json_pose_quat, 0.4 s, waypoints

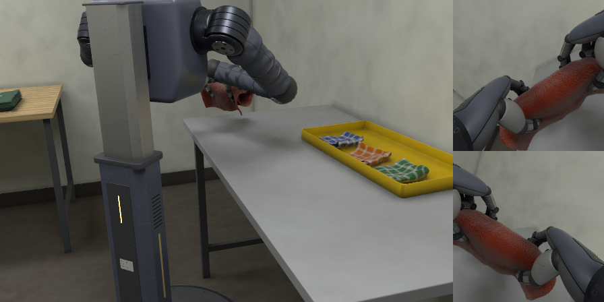R 597 16 141, 45 5 -89, 87 -27 42, 44, tips 16 13 125, 24 73 125, 6 71 125, -10 43 56, -22 42 51. L 647 134 140, 27 -35 -90, -79 45 -42, 45, tips 14 -16 125, 23 -76 125, 6 -74 125, -10 -43 56, -22 -42 51. Base. Camera -1071 -817 530, 84 45 -32, 46 -89 -4
{"right": {"position": [0.597, 0.016, 0.141], "rotation": [0.122, 0.771, 0.593, 0.198], "gripper": 0.044, "thumb": [0.016, 0.013, 0.125], "index": [0.024, 0.073, 0.125], "middle": [0.006, 0.071, 0.125], "ring": [-0.010, 0.043, 0.056], "little": [-0.022, 0.042, 0.051]}, "left": {"position": [0.647, 0.134, 0.140], "rotation": [0.036, -0.471, 0.852, -0.226], "gripper": 0.045, "thumb": [0.014, -0.016, 0.125], "index": [0.023, -0.076, 0.125], "middle": [0.006, -0.074, 0.125], "ring": [-0.010, -0.043, 0.056], "little": [-0.022, -0.042, 0.051]}, "base": [0.000, 0.000, 0.000]}

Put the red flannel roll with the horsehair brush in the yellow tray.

{"right": {"position": [0.662, -0.022, 0.151], "rotation": [0.109, 0.668, 0.700, 0.225], "gripper": 0.030, "thumb": [0.017, 0.038, 0.120], "index": [0.023, 0.062, 0.123], "middle": [0.006, 0.059, 0.121], "ring": [-0.010, 0.043, 0.055], "little": [-0.021, 0.042, 0.051]}, "left": {"position": [0.676, 0.103, 0.151], "rotation": [0.086, -0.586, 0.770, -0.237], "gripper": 0.029, "thumb": [0.016, -0.041, 0.119], "index": [0.023, -0.064, 0.123], "middle": [0.006, -0.064, 0.122], "little": [-0.021, -0.041, 0.052]}}
